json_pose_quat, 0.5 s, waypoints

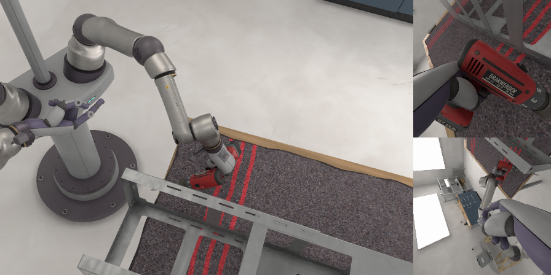R 431 -84 555, -36 86 36, 45 49 -74, 0, tips 36 86 104, 29 124 133, 6 28 83, -11 24 77. L 698 191 77, -26 -3 -96, -93 -25 26, 0, tips 16 -48 134, 23 -55 138, 6 -49 135, -12 -52 132. Camera 1069 -342 1399, -32 40 -86, 72 69 6
{"right": {"position": [0.431, -0.084, 0.555], "rotation": [0.818, -0.492, -0.281, -0.105], "gripper": 0.000, "thumb": [0.036, 0.086, 0.104], "index": [0.029, 0.124, 0.133], "middle": [0.006, 0.028, 0.083], "ring": [-0.011, 0.024, 0.077]}, "left": {"position": [0.698, 0.191, 0.077], "rotation": [0.093, 0.784, -0.607, -0.095], "gripper": 0.000, "thumb": [0.016, -0.048, 0.134], "index": [0.023, -0.055, 0.138], "middle": [0.006, -0.049, 0.135], "ring": [-0.012, -0.052, 0.132]}}

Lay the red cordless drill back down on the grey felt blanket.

{"right": {"rotation": [0.817, -0.492, -0.282, -0.104], "thumb": [0.035, 0.086, 0.104], "index": [0.029, 0.123, 0.133], "middle": [0.005, 0.028, 0.083]}, "left": {"position": [0.723, 0.191, 0.043], "rotation": [0.067, 0.809, -0.579, -0.072], "thumb": [0.021, -0.077, 0.118], "index": [0.021, -0.030, 0.125], "middle": [0.005, -0.042, 0.131], "ring": [-0.012, -0.049, 0.131]}}
